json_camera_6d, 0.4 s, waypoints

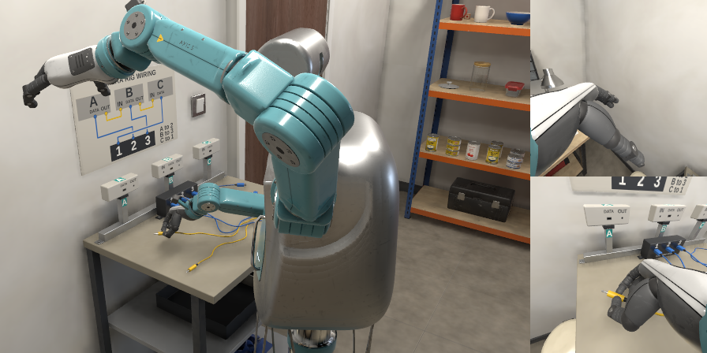R -320 185 1560, -56 83 7, -33 -30 90, 0, tips 18 35 106, 19 55 108, 6 45 62. L -331 -141 845, -37 31 88, 89 -15 43, 96, tips 15 12 123, 21 -106 124, 4 -106 125. Base. Camera 860, 2 -92 -39
{"right": {"position": [-0.320, 0.185, 1.560], "rotation": [-0.762, -0.476, -0.440, -0.332, -0.296, 0.896], "gripper": 0.000, "thumb": [0.018, 0.035, 0.106], "index": [0.019, 0.055, 0.108], "middle": [0.006, 0.045, 0.062]}, "left": {"position": [-0.331, -0.141, 0.845], "rotation": [-0.263, -0.938, 0.225, 0.893, -0.148, 0.426], "gripper": 0.096, "thumb": [0.015, 0.012, 0.123], "index": [0.021, -0.106, 0.124], "middle": [0.004, -0.106, 0.125]}, "base": [0.000, 0.000, 0.000]}

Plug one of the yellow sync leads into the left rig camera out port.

{"right": {"position": [-0.353, 0.136, 1.589], "rotation": [-0.818, -0.556, -0.150, -0.043, -0.201, 0.979], "gripper": 0.000, "thumb": [0.020, 0.044, 0.102], "index": [0.021, 0.046, 0.103], "middle": [0.006, 0.045, 0.063]}, "left": {"position": [-0.331, -0.141, 0.844], "rotation": [-0.263, -0.938, 0.225, 0.893, -0.148, 0.426], "gripper": 0.096, "thumb": [0.015, 0.012, 0.123], "index": [0.021, -0.106, 0.124], "middle": [0.004, -0.106, 0.125]}, "base": [0.000, 0.000, 0.000]}
